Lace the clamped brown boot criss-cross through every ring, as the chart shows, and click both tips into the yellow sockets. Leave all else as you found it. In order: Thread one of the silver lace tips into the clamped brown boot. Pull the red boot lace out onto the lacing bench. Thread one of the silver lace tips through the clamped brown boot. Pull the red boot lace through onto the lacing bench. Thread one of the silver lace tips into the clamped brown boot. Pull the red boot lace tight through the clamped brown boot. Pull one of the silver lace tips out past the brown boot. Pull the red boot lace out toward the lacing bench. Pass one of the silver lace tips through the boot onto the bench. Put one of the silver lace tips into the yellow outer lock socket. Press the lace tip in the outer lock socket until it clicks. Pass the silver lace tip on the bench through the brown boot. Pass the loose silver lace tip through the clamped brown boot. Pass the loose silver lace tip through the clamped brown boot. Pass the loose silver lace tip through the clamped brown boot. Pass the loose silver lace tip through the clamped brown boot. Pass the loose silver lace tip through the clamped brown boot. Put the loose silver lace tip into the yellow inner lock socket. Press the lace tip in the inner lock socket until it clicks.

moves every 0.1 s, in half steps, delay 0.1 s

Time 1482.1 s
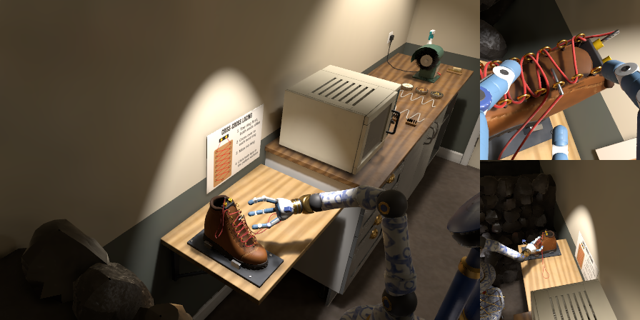C533 R523761560403514481478463590084t500452654i544525651m456526651e631711521

Rt500516498i490494499m510494499
Rt500517497i490494499m508496499
Rt500514496i498499498m502499498
Rt500511496i492495498m504498498
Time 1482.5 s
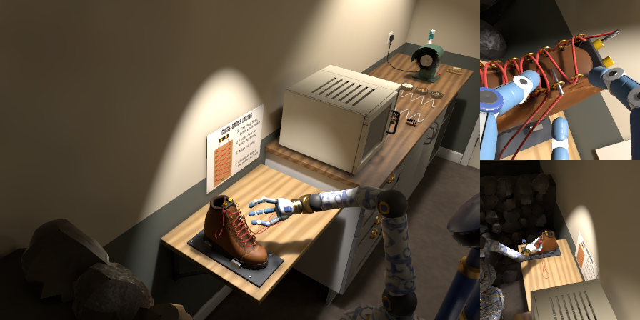C533 R523761560403514481478463590054t500471652i532518650m467519650e631711521

Rt500508496i492496499m504498498
Ri494497500m505497498
Ri494497500
Ri493496499m503498499
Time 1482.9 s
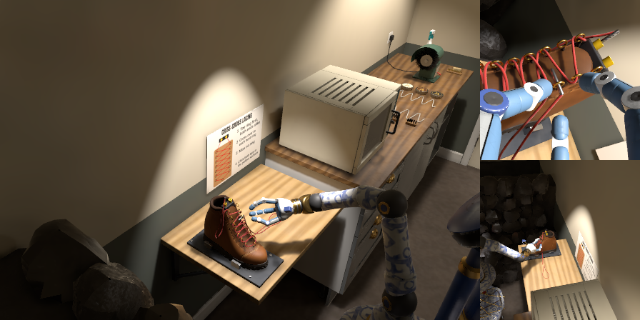C533 R523761560403514481478463590036t500483647i525514649m471517648e631711521

Rt500501500
Ri493496499
Ri494496499
Ri495497499
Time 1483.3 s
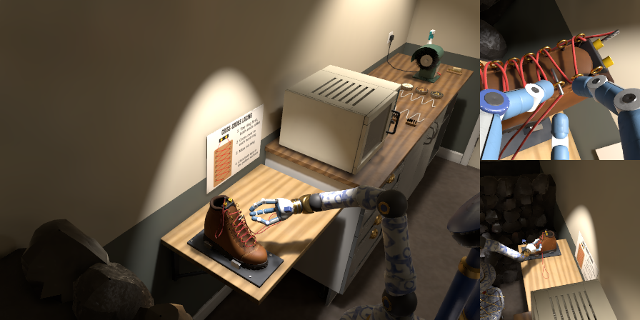C533 R523761560403514481478463590029t500485647i518510648m474515647e631711521

hold
hold
R498500499505502495500
R495500495510506489500
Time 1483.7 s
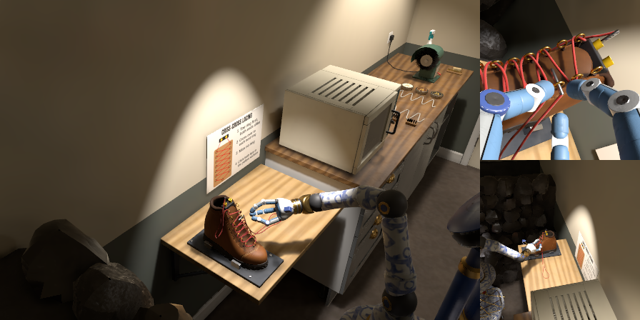C533 R523761560403514481478463590025t500485647i514508647m474515647e631711521

R488498493520512481500
R483496490529516473500
R480496486535522465500
R480496484538524462500
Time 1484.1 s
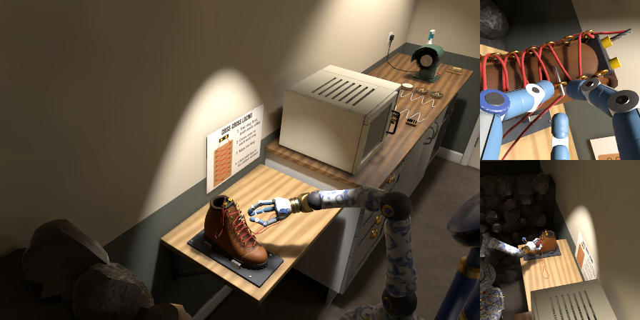C533 R521762559404528491479454586025t500485647i513508647m474515647e632708513

R480496484540524462500
R479498489538524462500
R480498492532522470500
R481500498524518480500
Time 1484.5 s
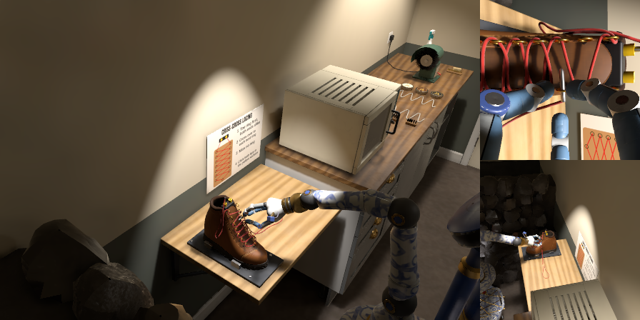C533 R517762556416551517477438575025t500485647i513508647m474515647e633705502

R484504504516514488500
R487508507509512494500
hold
hold
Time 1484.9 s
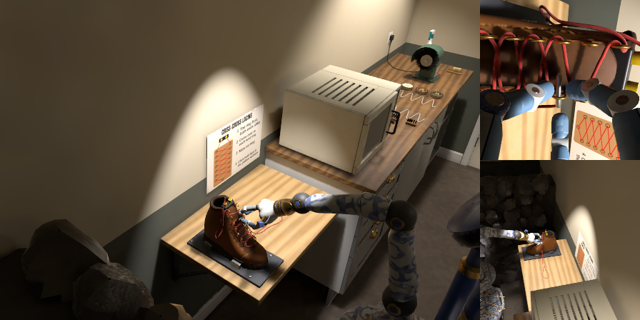C533 R513763557423556532479431569025t500485647i513508647m474515647e630705500

hold
R500502500
hold
hold
R498500499502502500500
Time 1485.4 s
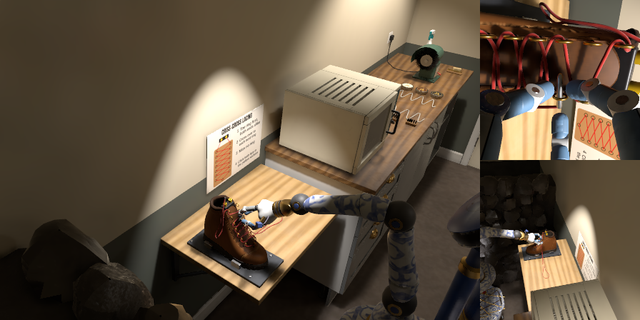C533 R513763557424556533479430569025t500485647i513508647m474515647e629705499

R496502499504504499500
R494502499503506497500
R494502501503508497500
R494502501
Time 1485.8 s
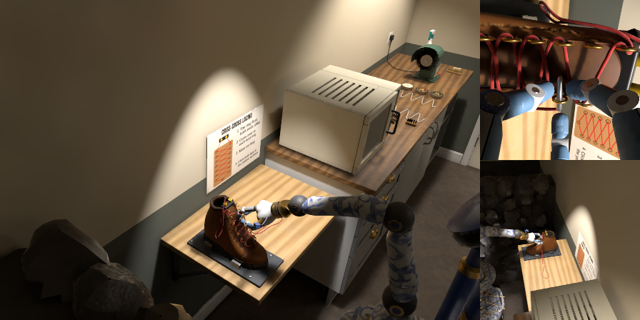C533 R512763557426556536480429568025t500485647i513508647m474515647e628705498

R494502501502504500500
R497502503
R497502503
hold
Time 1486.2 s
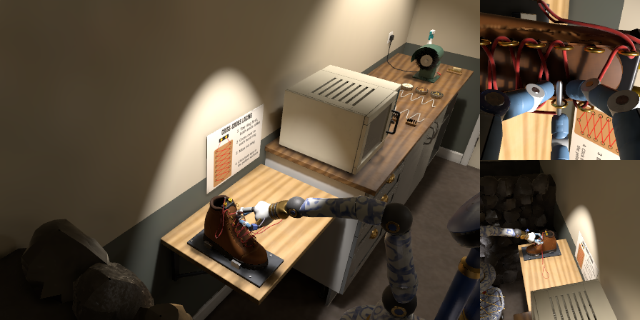C533 R511764557427556539482429568025t500485647i513508647m474515647e626706497

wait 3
Rt500505500i495498500
hold
hold
Rt500503500
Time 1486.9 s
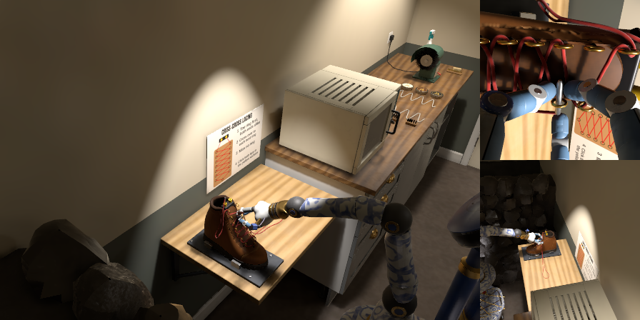C533 R511764558427556539482429568021t500488647i511506647m474515647e626706497

Rt500504499i496499499
Rt500505498i495499499
Rt500505497i493499498
Rt500505497i493498498
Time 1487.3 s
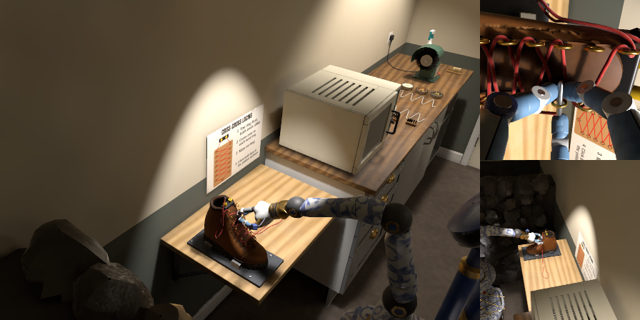C533 R511764558427556539482429568018t500490647i510505647m474515647e626706497

Rt500505497i493497497
hold
hold
Rt500498501i501497499m494503500
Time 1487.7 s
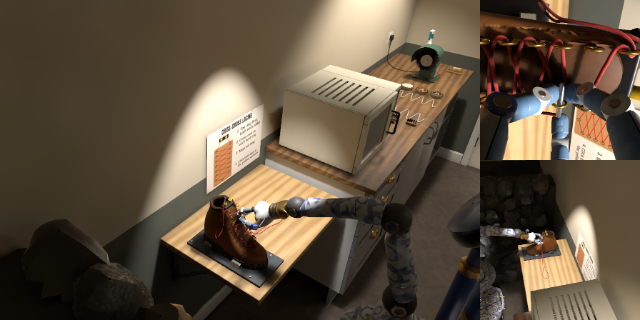C533 R511764558427556539482429568017t500491646i508507647m474515647e626706497

Rt500497502i502496499
Rt500497502i503495498m494503500
Ri502495498m494504500
Rt500501500i500496498
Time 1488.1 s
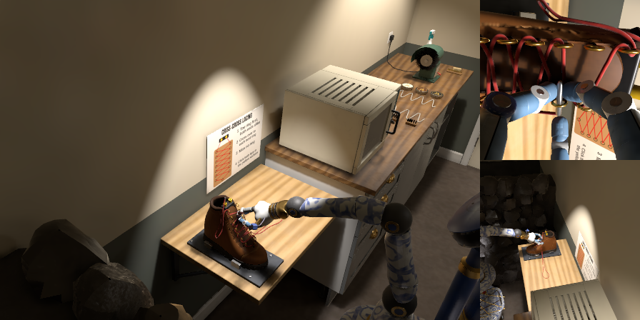C533 R511764558427556539482429568023t500488648i510505647m469518647e626706497

Rt500503499i497498499
hold
hold
hold
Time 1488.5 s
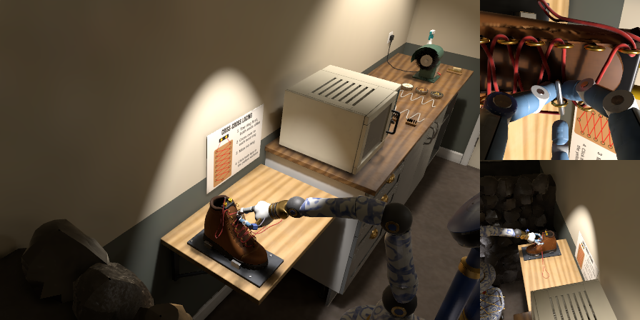C533 R511764558427556539482429568026t500489648i511504646m465520647e626706497

hold
R497500497
R494498493
R494498491
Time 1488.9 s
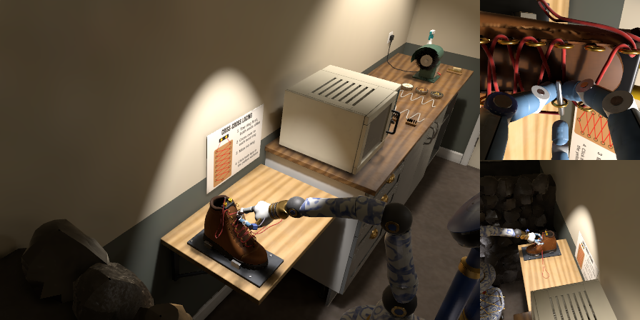C533 R511764557427556539482429568026t500489648i511504646m465521647e626706497

R494498491
R494498491
R493498489
R495496487
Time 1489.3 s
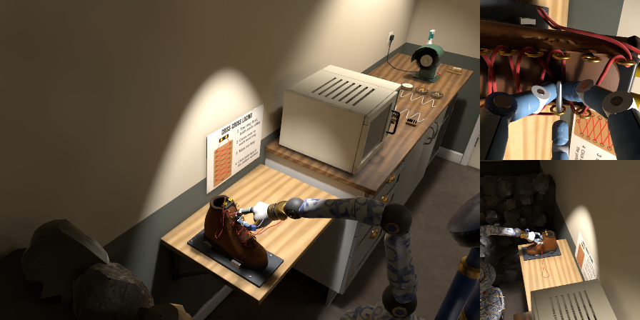C533 R510764556427556539482429568026t500489648i510504646m465521647e625706496

R499496486
R503492487
R507490486
R509488486
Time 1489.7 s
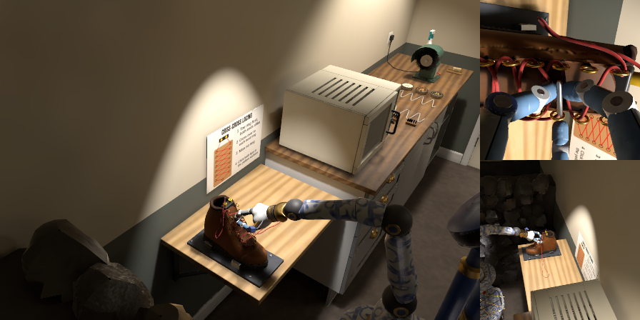C533 R510763553427556539482429568026t500489648i510504646m465521647e626706495

R509490488
R506494492
hold
hold
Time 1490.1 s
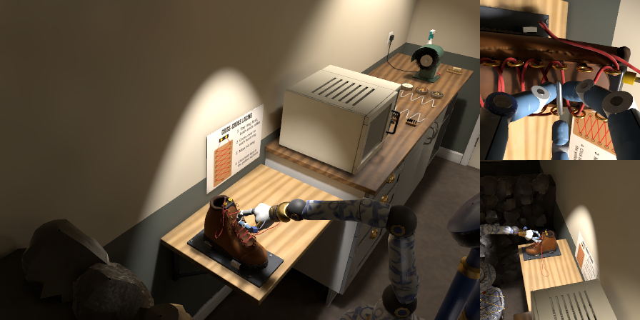C533 R511761550427556539482429568026t500489648i510504646m465521647e628705494

hold
hold
R504494499495500495500
R507488496487498489500
R515478492479494478500
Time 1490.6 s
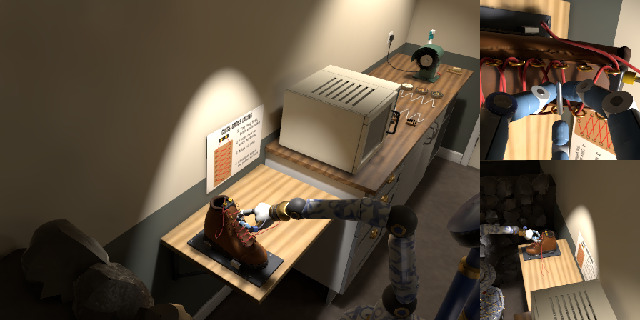C533 R512760550428559537480431570026t500489648i510504646m465521647e629705494

R518474490474490469500
R519480492492476465500
R516490496514462464500
R516498500532446460500
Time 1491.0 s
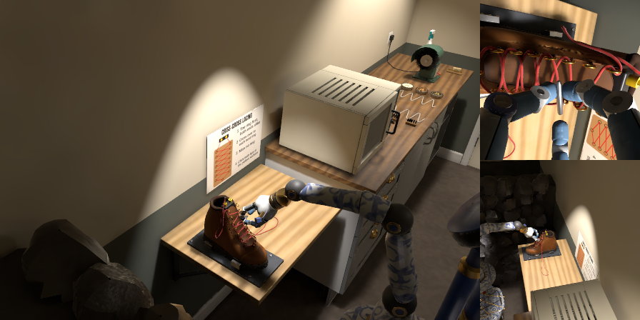C533 R516757548439576524458444571026t500489648i510504646m465521647e627706496

R517500502537436456500
R519500504539430454500
R519500504537426456500
R520502506536424461500
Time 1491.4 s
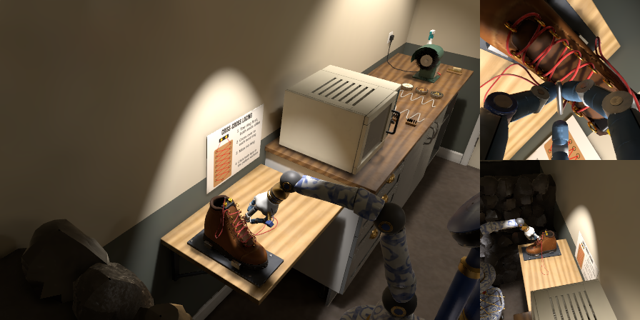C533 R520757548454586521418449526026t500489648i510504646m465521647e622707499

R519504510537422465500
R517504510540422468500
R517504510538420471500
R517504512538420469500
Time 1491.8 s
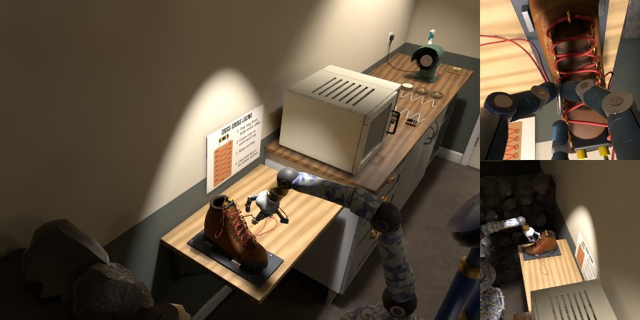C533 R524758550463590522410472465026t500489648i510504646m465521647e619708501

R518504514536420469500
R520506516532424468500
R524510525528428469500
R531514536524430470500
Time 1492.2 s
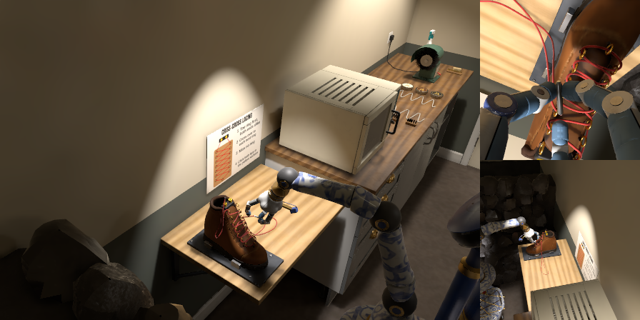C533 R528759554470592526441504419026t500489648i510504646m465521647e620708502

R540518546520434471500
R545520551514440474500
R545522551511448477500
R552528554504464481500
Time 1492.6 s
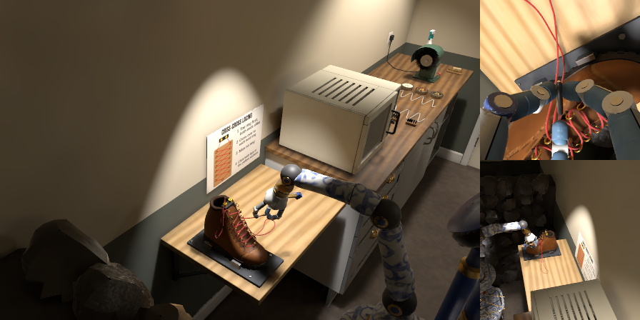C533 R536763563476593526486523404026t500489648i510504646m465521647e621709505

R558536556496478484500
R563540559493488487500
R565540557491494488500
R562544555489498488500
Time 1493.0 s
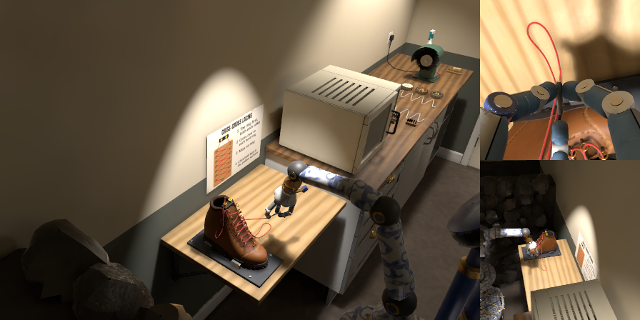C533 R548771575482596520503521402026t500489648i510504646m465521647e622709510

R557548552489500490500
R548548546492500492500
R540548540492500492500
R533552535492500492500
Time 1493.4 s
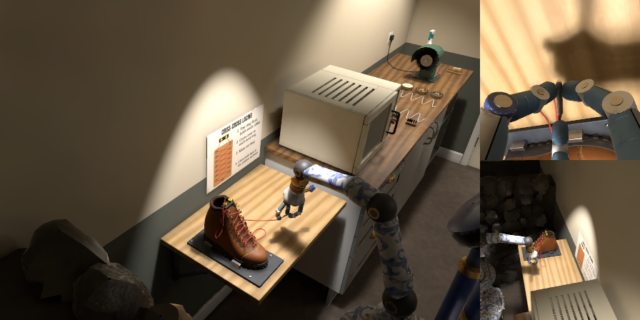C533 R559780585488598513505514401026t500489648i510504646m465521647e622712517

R529556534492500494500
R528556532492500494500
R528554531492500494500
R522544526495500495500
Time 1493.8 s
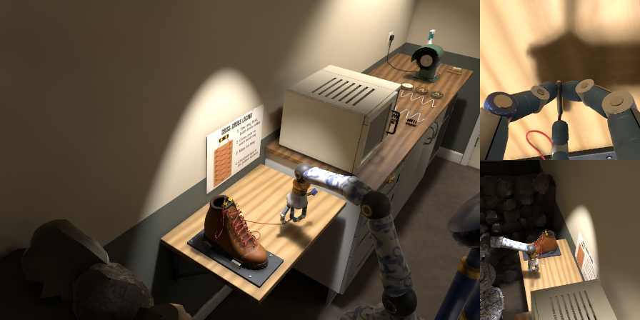C533 R566792592494600507506508400026t500489648i510504646m465521647e620716524

R514530517497500497500
R508516508498500499500
hold
hold
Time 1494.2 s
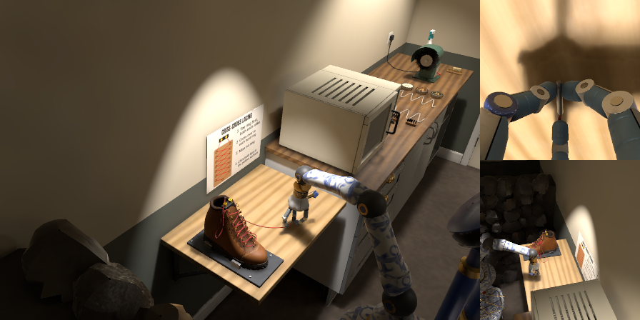C533 R569798595496600505506505400026t500489648i510504646m465521647e618718528

hold
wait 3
R503506503498498500500
R505512505496496501500
R506518509494494501500
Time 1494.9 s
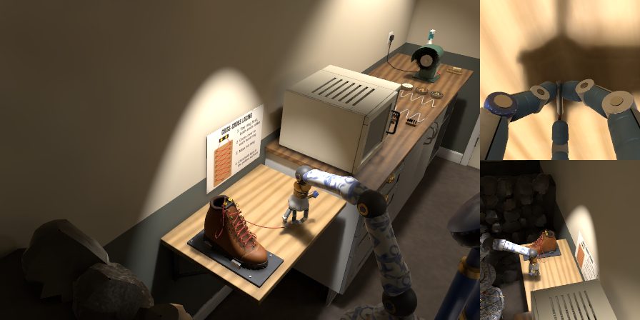C533 R569798595495600504506505400026t500489648i510504646m465521647e619719529

R509520510492496502500
R513516511492498500500
R512512509494498499500
R510508508496498501500
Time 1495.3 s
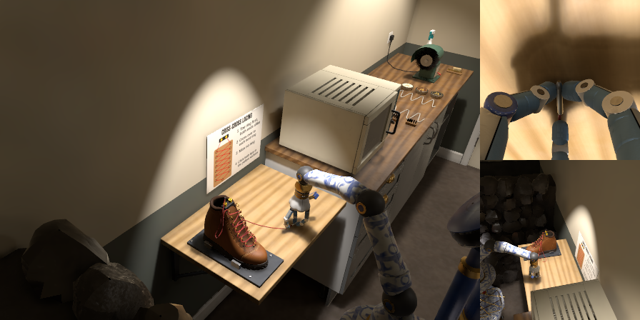C533 R571802597495600499509500400026t500489648i510504646m465521647e619721533

R510508508496500501500
R508504506
hold
hold
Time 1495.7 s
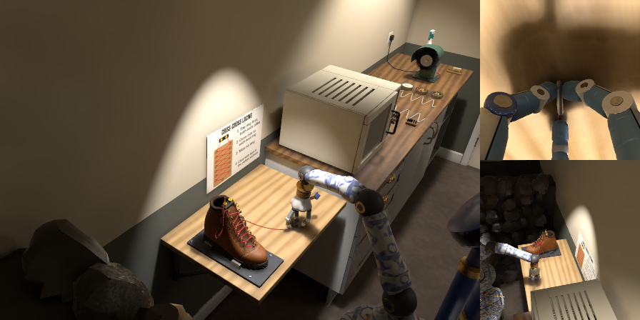C533 R572804599495600496510497401026t500489648i510504646m465521647e619722535

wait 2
R502500500
R502502500
R502502501
R503502503
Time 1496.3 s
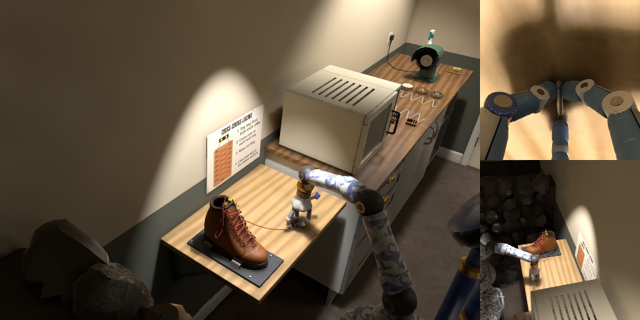C533 R573804599495600496510497401026t500489648i510504646m465521647e619722535

R503502503
R504504501
hold
Rt500501499i498501500
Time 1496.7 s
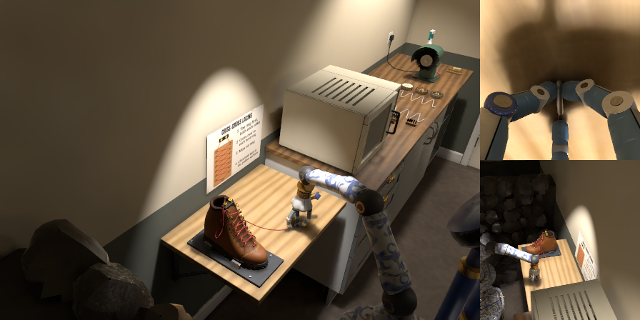C533 R573804599495600496510497401026t500489648i510504646m465521647e619723535

R498500500t500502498i497502500
Rt500503497i495502500
Rt500504497i494500500
Ri495497499
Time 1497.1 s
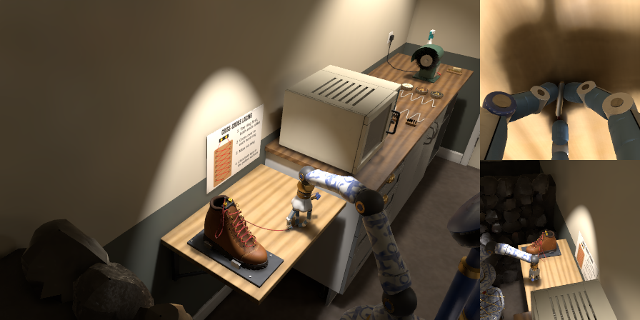C533 R573804599495600496510497401026t500490646i509507647m465521647e619723535

Rt500503499i496494498
R500500500t500501501i498492497
hold
Rt500495499i504503500
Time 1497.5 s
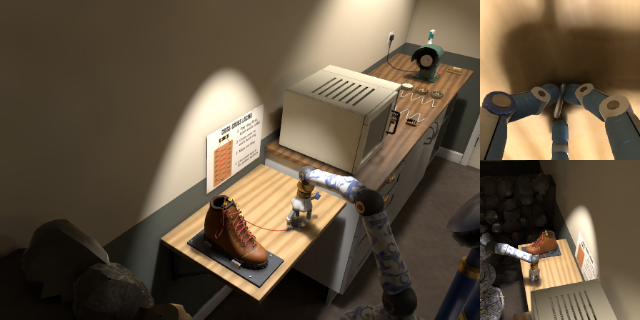C533 R573804599495600496510497401024t500491646i507507648m465521647e619723535

Rt500495499i502506500
Rt500495499i501508500
Rt500494500i503505500
Rt500496500i505501500
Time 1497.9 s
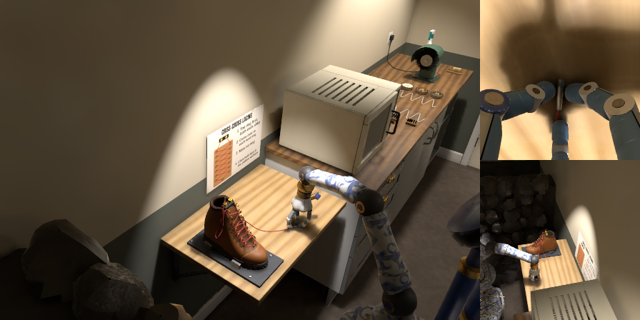C533 R573804599495600496510497401031t500485646i509510647m465521647e619723535

Ri506498500
Rt500499501
hold
hold
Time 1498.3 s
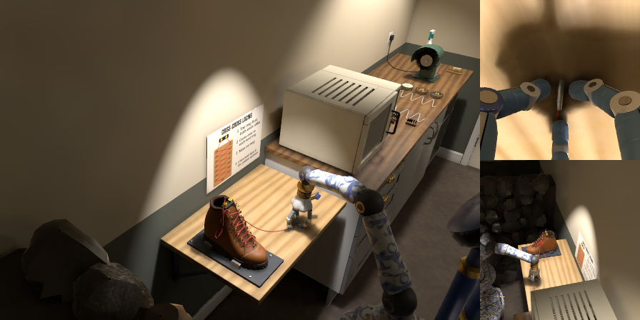C533 R573804599495600496510497401036t500481646i515510647m465521647e619723535

Ri501500499
hold
hold
hold
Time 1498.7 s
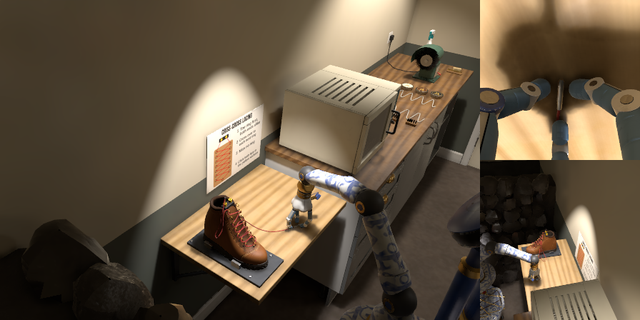C533 R573804599495600496510497401036t500481647i516510647m465521647e619723535

R500490500
R500478500
R500466500
R502458500
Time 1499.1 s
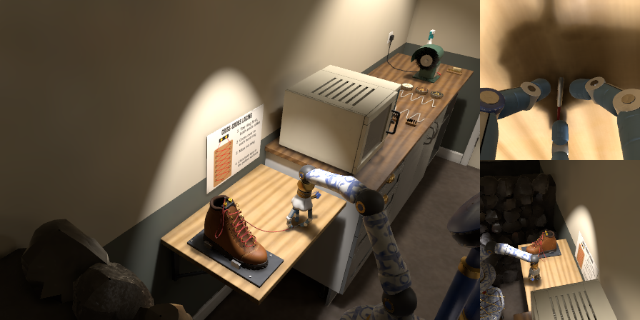C533 R573802599495600496510497401037t500481647i516510646m465521647e619722535

R500462500
R500472500
R500486500
R500494500
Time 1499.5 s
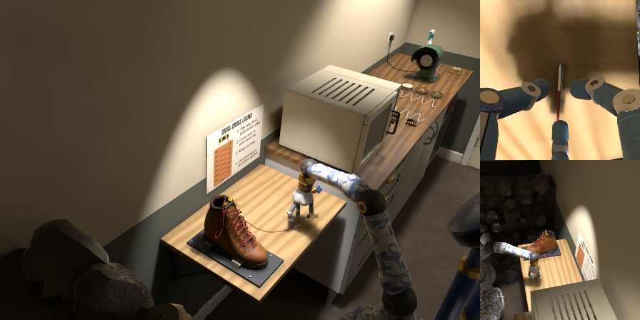C533 R573795599495600496510497401037t500481647i516510646m465521647e620721534

hold
hold
hold
hold
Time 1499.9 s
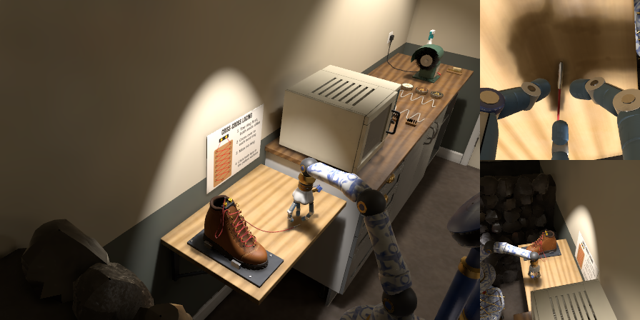C533 R573794599495600496510497401037t500481647i516510646m465521647e620721534

hold
R500498498500508498500
R500498498501516496500
R497496497504532493500
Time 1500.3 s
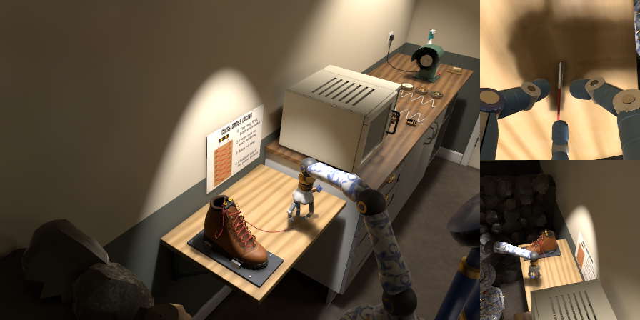C533 R573794599495600496508497400037t500481647i516510646m465521647e620721534

R495494497506546490500
R492492494509564486500
R490492494513576485500
R490490492515584486500
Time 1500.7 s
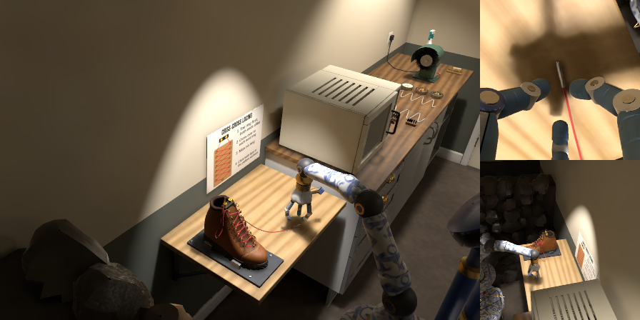C533 R573793599501600501476501403037t500481647i516510646m465521647e617721531

R492488494518582488500
R492490494518572490500
R493494496517558492500
R495496497511540495500
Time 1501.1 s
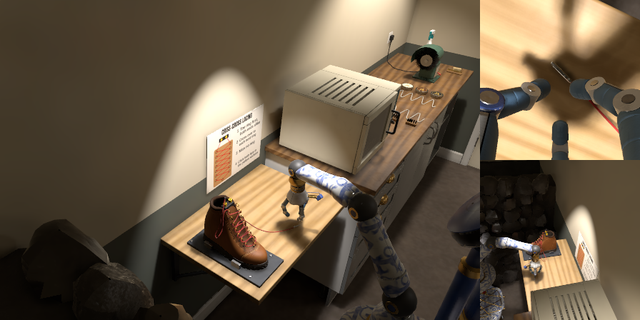C533 R571791597513599508429515432037t500481647i516510646m465521647e611721527

R498498499505524497500
R500498500503510497500
R500500500
R500500500500500500500
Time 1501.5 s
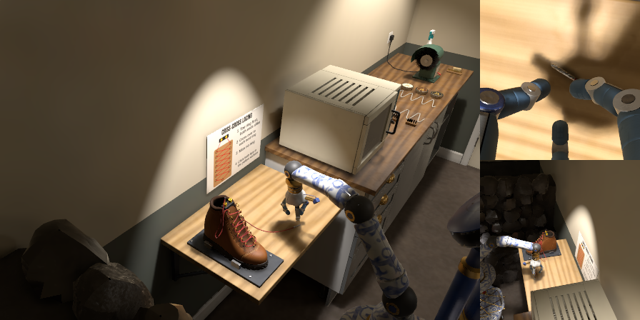C533 R571791597518598511417521449037t500481647i516510646m465521647e608722526

hold
R500500500
Rt500496498i507503496m504498493
Rt500481497i520511497m500500496
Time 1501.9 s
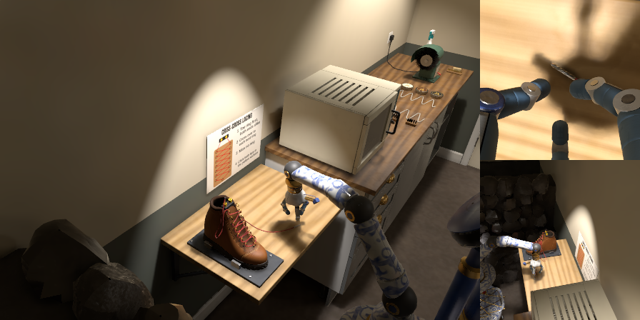C533 R571791597518598511417521449037t500481647i516510646m465521647e608722526

Rt500473500i519510501m494503500
Rt500476502i524513503m487507504
Rt500477501i521512502m485508503
Rt500481500i520512500m484509501
